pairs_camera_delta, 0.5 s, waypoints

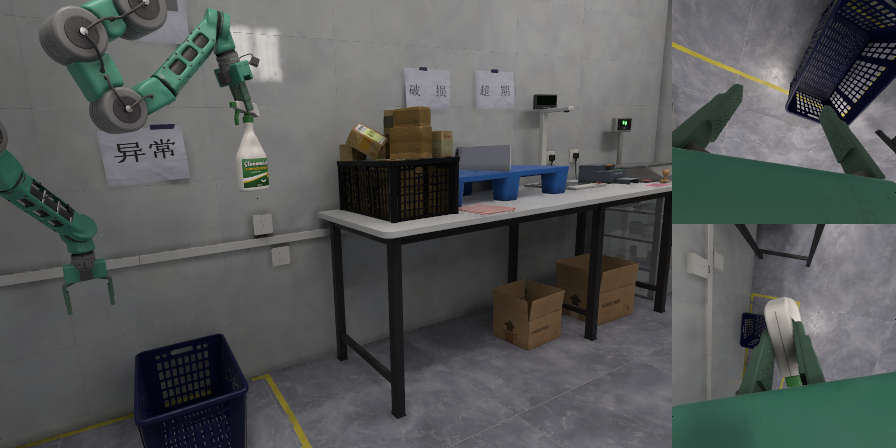R -271 -342 1208, 27 86 43, 76 8 -64, 24. L -772 256 1248, 5 98 18, 82 -15 55, 104. Base. Camera 1047, -5 -98 -18

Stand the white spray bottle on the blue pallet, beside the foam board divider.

R: position x=+1 y=-3 z=-1 rotation rx=+0.1 ry=+0.0 rz=-0.2 grip=-23 | L: position x=+1 y=+0 z=+0 | base forward=-69 left=-69 turn_left=+2.5
